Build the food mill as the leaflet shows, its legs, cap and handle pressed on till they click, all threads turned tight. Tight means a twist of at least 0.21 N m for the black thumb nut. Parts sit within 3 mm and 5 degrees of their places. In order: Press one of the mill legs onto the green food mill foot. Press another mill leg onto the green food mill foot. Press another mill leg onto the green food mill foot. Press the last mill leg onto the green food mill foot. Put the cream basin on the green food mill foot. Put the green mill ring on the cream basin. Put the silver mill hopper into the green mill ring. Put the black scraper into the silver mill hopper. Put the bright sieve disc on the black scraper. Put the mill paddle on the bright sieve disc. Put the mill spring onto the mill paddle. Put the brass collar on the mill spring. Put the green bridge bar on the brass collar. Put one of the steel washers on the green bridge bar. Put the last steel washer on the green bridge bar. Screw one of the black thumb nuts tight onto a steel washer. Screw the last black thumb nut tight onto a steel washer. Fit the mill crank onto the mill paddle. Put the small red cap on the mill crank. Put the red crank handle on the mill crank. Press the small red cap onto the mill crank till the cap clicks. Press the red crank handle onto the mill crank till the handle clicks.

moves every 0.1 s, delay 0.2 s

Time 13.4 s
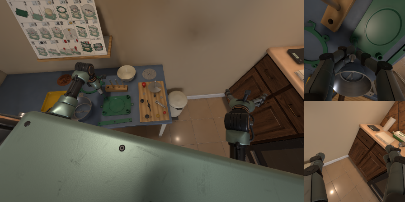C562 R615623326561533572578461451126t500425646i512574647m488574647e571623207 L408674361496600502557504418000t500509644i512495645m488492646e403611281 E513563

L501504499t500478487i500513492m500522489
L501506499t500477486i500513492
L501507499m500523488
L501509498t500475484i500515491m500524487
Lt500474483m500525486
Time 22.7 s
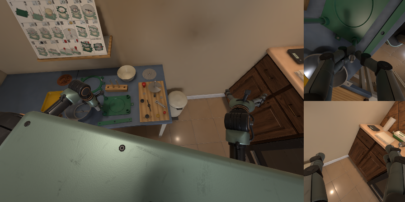C562 R616623327561533572578461451126t500425646i512574647m488574647e571623208 L411673331497600503558505418001t500510644i512495646m488489647e384600256 E513563

Li500501500
hold
hold
L500500498t500488495i500505498m500513495
L501501499t500481490i500511495m500518491
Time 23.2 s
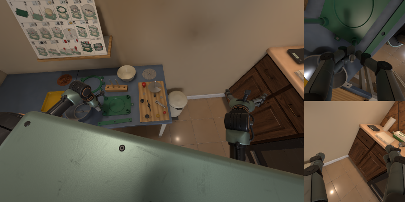C562 R616623326561533572578461451126t500425646i512574647m488574647e571623208 L411674331497600503558505418001t500510645i512494646m488489646e384601256 E513563

L501502499t500479489i500512494m500520490
L500502499t500479488i500512494m500521489
L500504499i500513493m500519492
L501506499
L501507499
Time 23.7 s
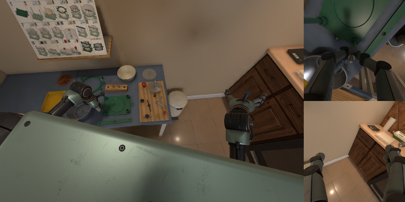C562 R616623327561533572578461451126t500425646i512574647m488574647e571623208 L411676331496600503558505418000t500507644i512499644m488490646e385602256 E513563

L500509498t500478487i500514492m500521490
L500509498500500500500t500476486i500516491m500523489
L500508499t500474483i500518489m500525487
hold
hold
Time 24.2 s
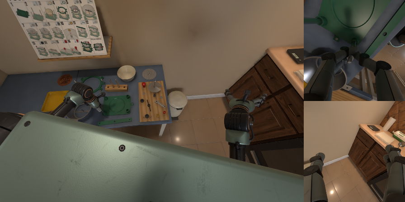C562 R615623327561533572578461451126t500425646i512574647m488574647e571623209 L411677331495600504557506418000t500505643i512500644m488490646e387604256 E513563

L500504500t500475484i500517490
L500501500
L500498500
L500495500
hold
hold
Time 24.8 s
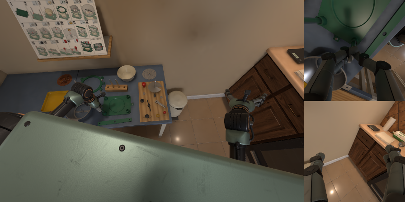C562 R616623326561533572578461451126t500425646i512574647m488574647e571623208 L411677330496600503558505418000t500505642i512500643m488490646e386603255 E513563

hold
L500497500
L500499500t500475484
Lt500484490i500508494m500517491
Lt500502499i500492501m500502498
L500498500t500515502i500480503m500491500
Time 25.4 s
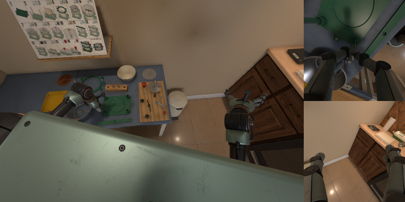C562 R616623327561533572578461451126t500425646i512574647m488574647e571623208 L411677331496600503558505418000t500506643i512500643m488490646e386603256 E513563

Lt500517503i500478504m500489501
Lt500516503i500476504m500488501
Lt500507502i500483503
Li500496500m500498500
Lt500499500i500502500
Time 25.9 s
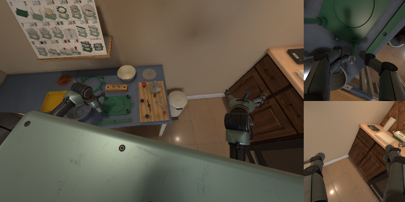C562 R616623327561533572578461451126t500425646i512574647m488574647e571623208 L411677331496600504557505418026t500522645i512479647m488479647e386603256 E513563

L500498498m500502500
L501489498
L501478499
L502472501500501500500
L504471506t500501500m500499500
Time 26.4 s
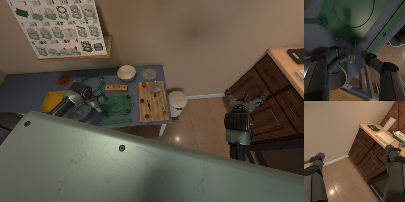C562 R615623327561533572578461451126t500425646i512574647m488574647e571623208 L411674331496600504558505418026t500522645i512478647m488479647e383599257 E513563

L508476521500501500500i500499500
L512482536500501500500
L515489544
L516493545500500499500
L518495546
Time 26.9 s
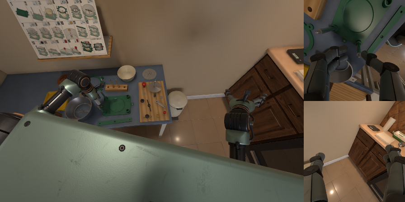C562 R616623327561533572578461451126t500425646i512574647m488574647e572623208 L415661342496600504556505417028t500523645i512478647m488478647e391605268 E513563

L518496546
L518498545500499499500
L517500544
L517502544500499499500
L517504542500499499500
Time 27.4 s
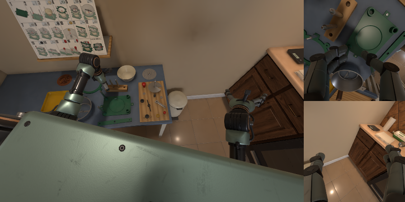C562 R615623326561533572578461451126t500425646i512574647m488574647e571623208 L424660367499600503557503418028t500523645i512478647m488478647e415612290 E513563

L515507534499500500500
L512509523499500500500
L506506510
hold
hold
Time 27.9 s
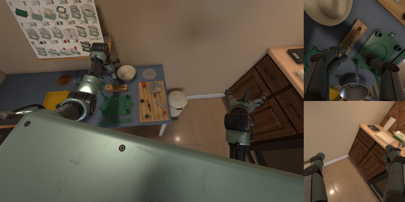C562 R615623326561533572578461451126t500425646i512574647m488574647e571622207 L432664385500600500558499418028t500523646i512478647m488478647e428606306 E513563

L499499498500500500500
hold
hold
L501509499
L500520499
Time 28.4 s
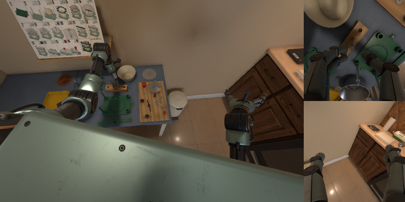C562 R615623326561533572578461451126t500425646i512574647m488574647e571623207 L432664386500600500558500418028t500523646i512478647m488478647e428606306 E513563

L500523498
L500520498t500496500i500505500m500504500
L500516498t500495500i500506500m500505500
L500510499t500495500m500505500
L500504499t500495500i500506500m500505500
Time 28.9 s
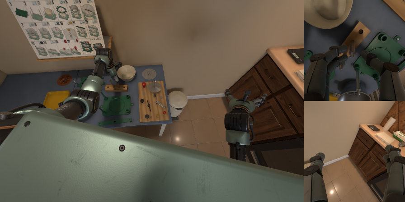C562 R615623326561533572578461451126t500425646i512574647m488574647e571622207 L432674385500600500558499418025t500522645i512479647m488479647e430606307 E513563

L500500499t500495500i500506500m500505500
Lt500495500i500506500m500505500
Lt500495500i500506500m500505500
Lt500495500i500506500m500505500
Lt500495500i500506500m500505500
